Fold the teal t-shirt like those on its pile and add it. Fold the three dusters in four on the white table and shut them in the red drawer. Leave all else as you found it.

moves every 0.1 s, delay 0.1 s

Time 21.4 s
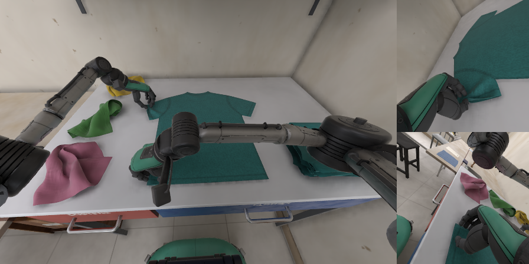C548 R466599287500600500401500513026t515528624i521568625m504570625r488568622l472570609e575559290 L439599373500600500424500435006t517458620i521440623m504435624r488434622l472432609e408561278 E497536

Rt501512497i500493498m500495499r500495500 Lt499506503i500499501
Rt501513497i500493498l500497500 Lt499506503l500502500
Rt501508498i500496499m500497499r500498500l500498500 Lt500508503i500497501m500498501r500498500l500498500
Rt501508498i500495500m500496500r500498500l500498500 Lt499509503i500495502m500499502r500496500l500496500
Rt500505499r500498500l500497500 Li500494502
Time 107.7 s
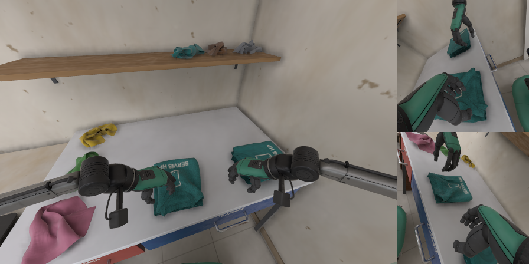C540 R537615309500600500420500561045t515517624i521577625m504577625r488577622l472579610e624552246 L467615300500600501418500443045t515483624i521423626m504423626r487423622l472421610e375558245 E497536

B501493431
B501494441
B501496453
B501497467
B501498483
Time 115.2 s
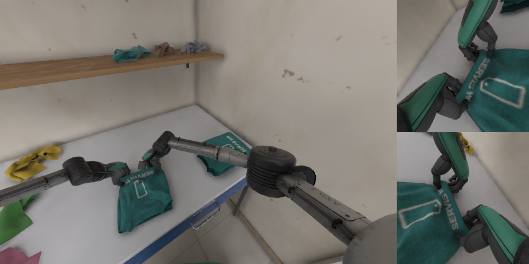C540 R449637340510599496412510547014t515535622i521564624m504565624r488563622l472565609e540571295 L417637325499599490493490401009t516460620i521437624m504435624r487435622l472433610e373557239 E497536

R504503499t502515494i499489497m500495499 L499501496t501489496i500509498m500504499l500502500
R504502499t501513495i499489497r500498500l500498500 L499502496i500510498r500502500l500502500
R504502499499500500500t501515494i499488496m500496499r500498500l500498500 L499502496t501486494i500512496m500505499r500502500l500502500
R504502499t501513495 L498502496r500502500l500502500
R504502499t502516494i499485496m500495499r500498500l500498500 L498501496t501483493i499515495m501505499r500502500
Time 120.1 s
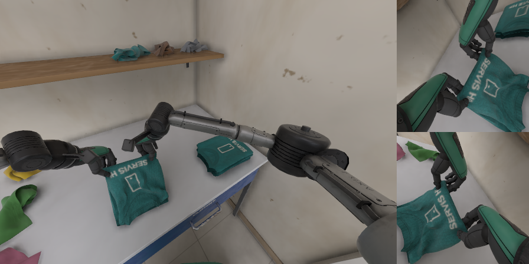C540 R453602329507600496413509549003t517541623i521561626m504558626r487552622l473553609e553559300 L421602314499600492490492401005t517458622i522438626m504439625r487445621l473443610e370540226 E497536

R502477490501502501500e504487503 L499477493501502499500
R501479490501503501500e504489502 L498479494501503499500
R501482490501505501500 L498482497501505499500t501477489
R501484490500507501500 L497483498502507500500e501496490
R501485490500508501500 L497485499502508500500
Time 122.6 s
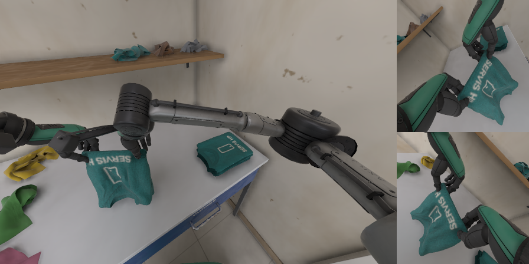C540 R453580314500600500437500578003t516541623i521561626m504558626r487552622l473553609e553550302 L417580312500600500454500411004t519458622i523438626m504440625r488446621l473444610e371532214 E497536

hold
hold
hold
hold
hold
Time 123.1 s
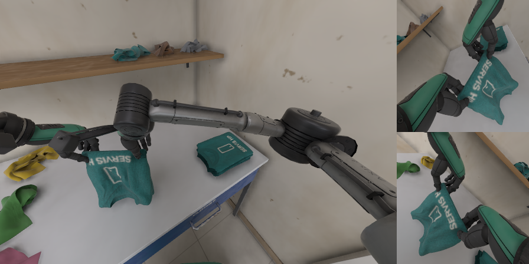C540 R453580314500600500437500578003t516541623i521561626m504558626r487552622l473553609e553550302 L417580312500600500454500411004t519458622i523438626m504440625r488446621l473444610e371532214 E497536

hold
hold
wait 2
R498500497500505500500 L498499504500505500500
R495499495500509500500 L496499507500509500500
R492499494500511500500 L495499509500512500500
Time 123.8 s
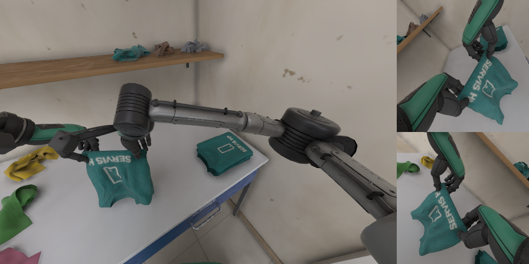C540 R453580314500600500439500579003t516541623i521561626m504558626r487552622l473553609e552550302 L417580312500600500453500412004t519458622i523438626m504440625r488446621l473444610e370532215 E497536

R492498495500512500500e482493499 L495499509500512500500
R492499495500512500500e483493499 L495498510500512500500
R493498495500512500500i499479492 L496498509500512500500
R493499494500512500500 L496499509500512500500
R493498494500512500500r500499499e483490498 L496498509500512500500
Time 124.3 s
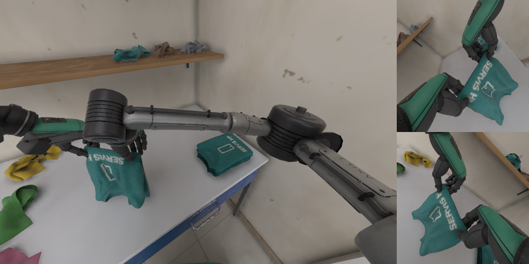C540 R449580311500600500456500590003t516541623i521560626m504558626r487552622l473553609e544548302 L414580317500600500436500423004t519458622i523438626m504440625r488446621l473444610e370536222 E497536

R493499494500511500500t503526487m500490495e483482498 L496498509500511500500
R493498495500511500500l500499500e485478498 L496498509500511500500
R493498495500511500500e484479497 L496499509500512500500
R493498495500511500500e484480496 L496498509501511500500
R496499497500507500500i498479491e490487497 L497499506501507500500
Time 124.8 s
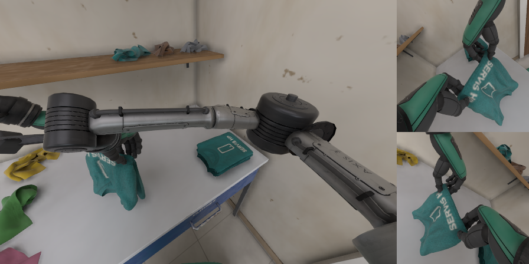C540 R445579308500600500475500597003t515541623i522560627m503558626r487552622l473552609e536540301 L412579321500600500422500438004t520458622i523438626m504440625r488446621l473444610e370540230 E497536

R498499498500503500500
hold
R501500499
hold
hold
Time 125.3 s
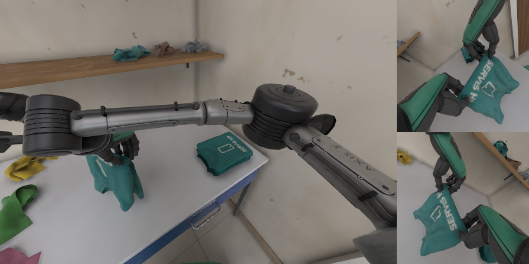C540 R444579307500600500481500598003t515541623i520560626m503558626r487552622l473552609e533537300 L411579323500600500418500443004t520458622i523438626m504440625r488446621l473444610e370542232 E497536

B500500497
B501499487
B502498472
B503497456
B503496443
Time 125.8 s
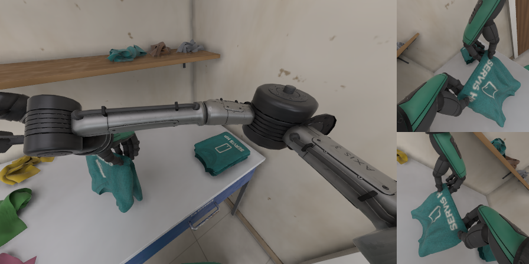C540 R444579308500600500481500598003t515541623i520560626m503558626r487552622l473552609e534537300 L412579323500600501418501443003t520458622i523438626m504440625r488446621l473444610e370542232 E497536

B504495433
B504494425
B505494421
B504494420
B504494423
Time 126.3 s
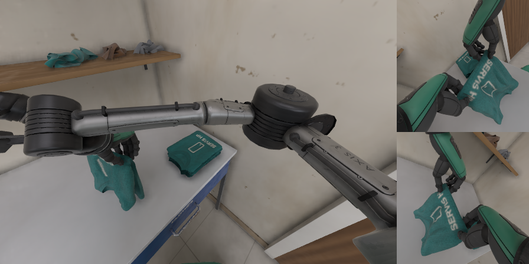C540 R444579307500600500481500598003t515541623i520560626m503558626r487552622l473552609e533537300 L411579323500600500418500443003t520457622i523438626m504441625r488446621l473444610e370542232 E497536

B504494428
B504495437
B503496449
B502497463
B501499479
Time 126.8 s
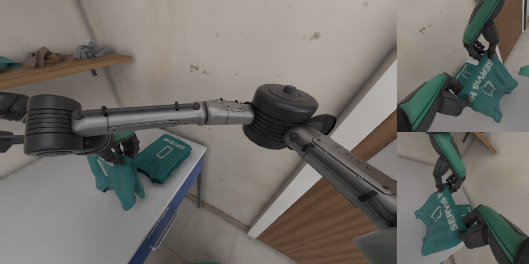C540 R444579307500600500481500598003t514541623i520560626m503558626r487552622l473552609e533537299 L411579323500600500418500443003t520457622i523438626m504441625r488446621l473444610e370542232 E497536

hold
hold
hold
hold
hold
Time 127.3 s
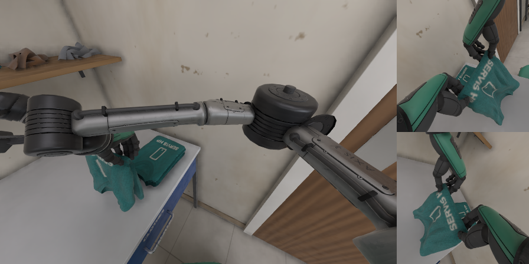C540 R444579307500600500481500598003t514541623i520560626m503558626r487552622l473552609e534537300 L411579323500600501418500443003t520457622i523438626m504441625r488446621l473444610e370542232 E497536

hold
hold
hold
hold
hold
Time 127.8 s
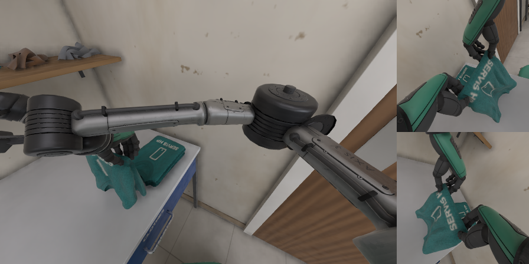C540 R444579307500600500481500598003t514541623i520560626m503558626r487552622l473552609e533537300 L411579323500600500418500443003t520457622i523438626m504441625r488446621l473444610e370542232 E497536

hold
hold
hold
hold
hold
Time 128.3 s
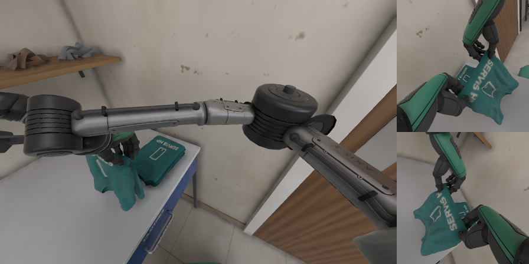C540 R444579307500600500481500598003t514541623i520560626m503558626r487552622l473552609e533537300 L411579323500600500418500443003t520457622i523438626m504441625r488446621l473444610e370542232 E497536

hold
hold
hold
hold
hold
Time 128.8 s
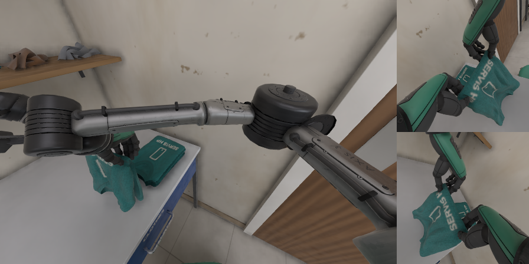C540 R444579307500600500481500598003t514541623i520560626m503558626r487552622l473552609e533537300 L411579323500600500418500443003t520457622i523438626m504441625r488446621l473444610e370542232 E497536

hold
hold
hold
hold
hold
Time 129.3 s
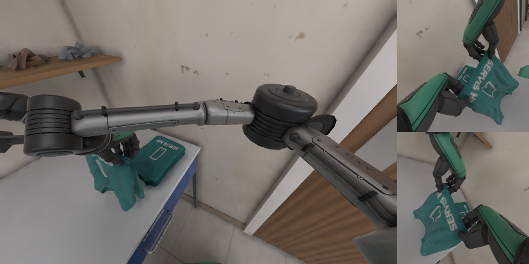C540 R444579307500600500481500598003t514541623i520560626m503558626r487552622l473552609e533537300 L411579323500600500418500443003t520457622i523438626m504441625r488446621l473444610e370542232 E497536

hold
hold
hold
hold
hold
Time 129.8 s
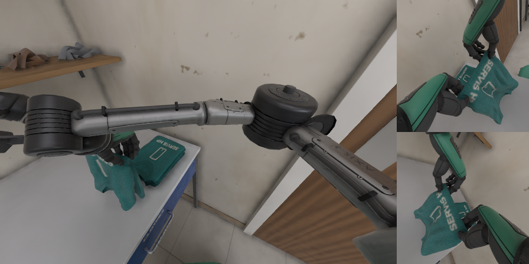C540 R444579307500600500481500598003t514541623i520560626m503558626r487552622l473552609e533537300 L411579323500600500418500443003t520457622i523438626m504441625r488446621l473444610e370542232 E497536

hold
hold
R503500506500501500500e505494501 L504500508500501500500
R506500513500502500500e507487501 L507500516500502500500
R509501519500503500500e511490502 L509501521500503500500
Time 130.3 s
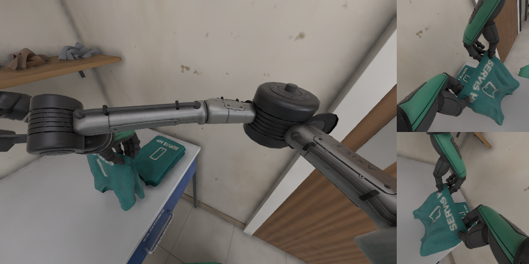C540 R445579309500600500482500598003t514541623i520560626m503558626r487552622l473552609e534536300 L412579325500600501418500443003t520457622i523438626m504441625r488446621l473444610e370542233 E497536

R509502520500503500500e510496502 L509502522
R510503519500503500500 L510503521500502500500
R509503518 L510503521500503500500
R510503518500503500500 L510503521500503501500
R510504519 L511504522500502501500
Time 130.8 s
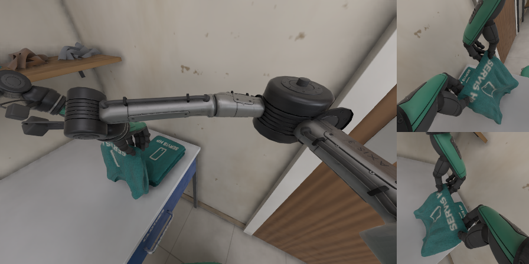C540 R449581318500600500486500599003t514541623i520560626m503559626r487552622l473552609e538534301 L417581335500600500415500447003t521457622i523438626m504441625r488446621l473444610e373548246 E497536

R511505520500502500500 L511505522500502500500
R511507521500502500500 L511506522
R512509521 L512508522500501500500
R513511522500502500500 L512511522500501501500
R513513522 L513513523501502500500
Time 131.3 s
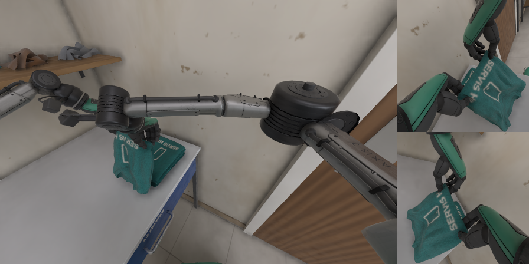C540 R454584328500600500489500599003t514541623i520560626m503559626r487552622l473552609e543536302 L423584347500600499414500449003t521457622i523438626m504441625r488446621l473444610e379552258 E497536

R513514522 L513514523
R512515522500501500500 L513514523501501500500
R512516522500502500500 L512515522500501501500
R512517522 L512515522
R512518522499501500500 L512517521500500501500
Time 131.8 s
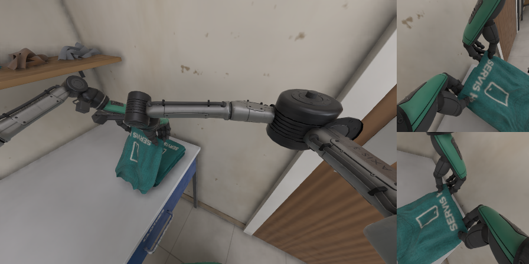C540 R460592339500600500491500600003t514541623i520560626m503559626r487552622l473552609e547540302 L429592358500600499413499451003t521457622i523438626m504441625r488446621l473444610e387556269 E497536

R513520521 L512519522500500502500
R513521521498500500500 L512521521
R512522521498500500500 L512521521499501502500
R512522521498500500500 L510522519
R511521518 L510520518499500502500
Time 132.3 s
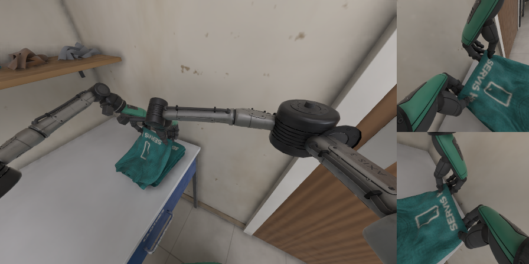C540 R465602350500600496491504600003t514541623i520560626m503559626r487552622l473552609e550546302 L434602369497600498412496452003t521457622i523438626m504441625r488446621l473444610e397558279 E497536

R510519516499501500500 L508518515500500502500
R508517514498501500500 L508515514500500502500
R507516513 L507515512
R507514511499500500500 L507514511500500502500
R507514511499500499500 L506514510
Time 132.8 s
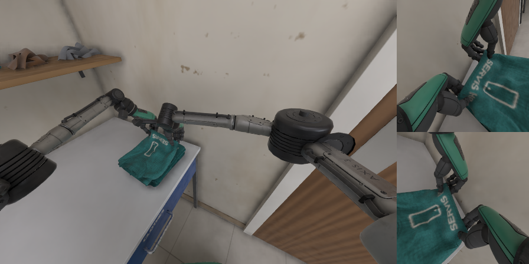C540 R469611357500600494492506599003t514541623i520560626m503559626r487552622l473552609e551550302 L438611376495600497412494452003t521457622i523438626m504441625r488446621l473444610e408559286 E497536

R507513510 L506512510500500502500
R506513509499500500500 L505512509
R505512508498500500500 L505510509499500501500
R505511507 L504510507499500501500m501508496
R504510506499500500500 L504509506500500502500
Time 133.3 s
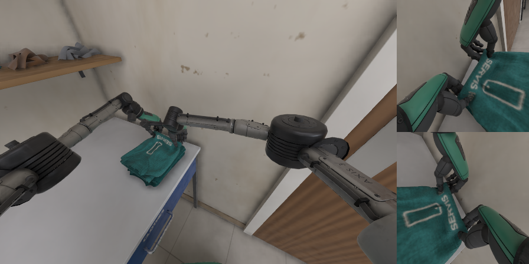C540 R472617361501600491492509599003t514541623i520560626m503559626r487552622l473552609e550553301 L441617380493600495413491452003t521457622i523438626m504441625r488446621l473444610e419559291 E497536

R504509504499500500500 L502508504500500502500
R502505502e498499500 L502504503
hold
L500500500
hold
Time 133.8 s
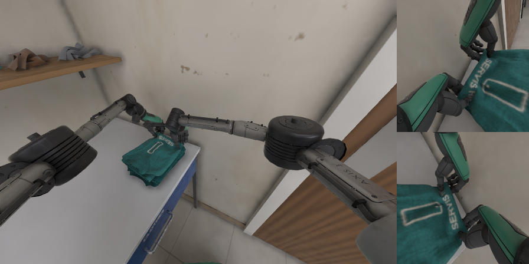C540 R473620363501599490492510599003t514541623i520560626m503559626r487552622l473552609e549554301 L442620382491599495413489452003t521457622i523438626m505441625r488446621l473444610e427557294 E497536

hold
hold
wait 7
R500502500 L500502500
R500504500 L500504500
R500505500 L500504500
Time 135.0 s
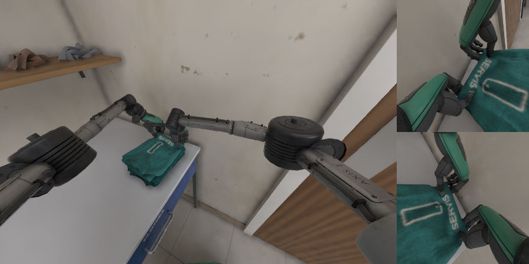C540 R473620363501599490492510599003t514541623i520560626m503559626r487552622l473552609e549554301 L442620382491599495413489452003t521457622i523438626m505441625r488446621l473444610e427557294 E497536

R501504500t505526488 L500503500t498479490i497519493
Rt504519492i500483494m501491497r501500500l500502500 Lt497483493i498517494m500506497
R500503501t502505498i500492497m501497498r500504500l499506500 Lt497485494i498516495m500506498
Rt501495501i500498499m501500499r500507500l500507500 L500502501t497490496i499513496m500504498r500499500l500499500
R499502501t500494501i500499499r500507500l500506500 Lt495501500i499506498m500501499r500495500l500495500
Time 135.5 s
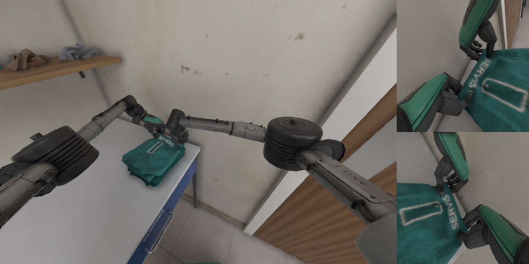C540 R473621364501599490492510599004t515540623i521560626m504559626r487554622l472556609e548555301 L442621382491599495413490452004t520458622i521438626m504441625r488446621l473444610e428557295 E497536

R500502502t500492502i500501499m500502500r500506500l500506500 L501501501t495508502i500502499m500499500r500493500
R500502503t500493501i500501499m500503500l500505500 L501501501t495509502i500501499m500498500r500493500l500494500
R499502503t500492501i500503499m500504500r500504500l500505500 L501501501t495511501i500499499m500497500r500494500l500494500
R499501502m500502500r500502500 L501501501i500500499r500497500
R499501501t499491500i500504499m500503500r500504500l500504500 Lt497510500i500497499m500496500r500496500l500495500
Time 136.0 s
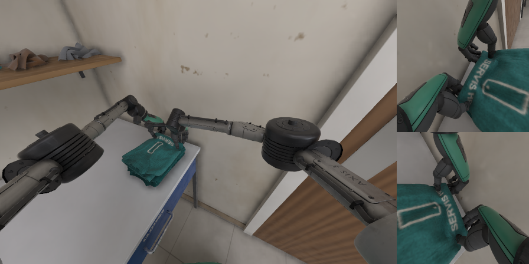C540 R473621365501599490492510599016t515531624i521563625m504562625r487563622l473564609e547555301 L443621382491599495413489452015t515468624i521437625m504438625r488437621l473436610e431556295 E497536

R499501501i500503500m500503500 L501500501t498508500
R499501501t500491500i500503501m500504500r500504500l500504500 Lt499509500i500496500m500496500r500496500l500496500
R499500501t500493500i500502501m500503500r500503500l500503500 Ll500497500
R500498500 L500498500
R500495499m500501500 L500495500t501501501r500499500e491502499
